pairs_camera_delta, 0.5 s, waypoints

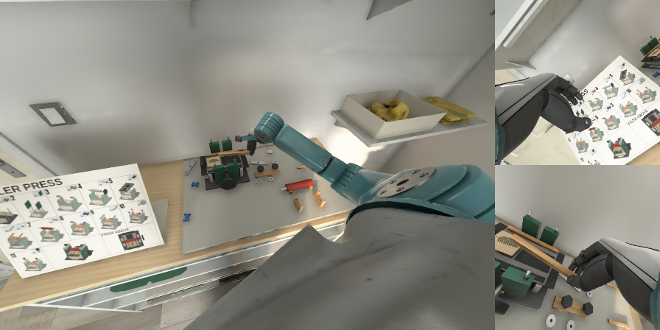R 16 -60 688, -14 65 74, -4 -76 65, 7, tips 15 34 124, 24 56 126, 7 56 125. L -484 154 292, -9 26 96, 17 96 -24, 40, tips 15 -19 124, 24 -75 125, 6 -74 125. Base. Head -36 47. Camera 1503, 0 -68 -73

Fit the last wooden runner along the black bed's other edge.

R: position x=-52 y=+10 z=-11 rotation rx=-0.4 ry=-8.1 rz=-8.7 grip=-7 thumb thumb_x=+2 thumb_y=+14 thumb_z=-4 index index_x=-2 index_y=-7 index_z=-3 middle middle_x=-1 middle_y=-6 middle_z=-3 | L: position x=+0 y=+0 z=+0 grip=-1 thumb thumb_x=+0 thumb_y=+0 thumb_z=+0 index index_x=+0 index_y=+1 index_z=+0 middle middle_x=+0 middle_y=+0 middle_z=+0 | base forward=+0 left=+0 turn_left=+0.0
